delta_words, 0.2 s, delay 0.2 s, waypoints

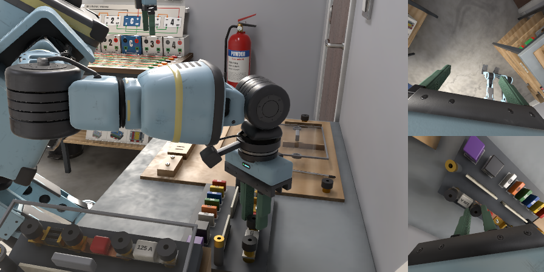R 87 392 570, 0 100 0, -60 1 80, 25. L -209 209 1529, 0 100 0, 32 0 -95, 110. Base. Camera 1255, 0 39 92, 100 0 0

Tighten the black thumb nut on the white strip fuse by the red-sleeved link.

R right 0 ccw 20 close 4 L right 0 B500500500
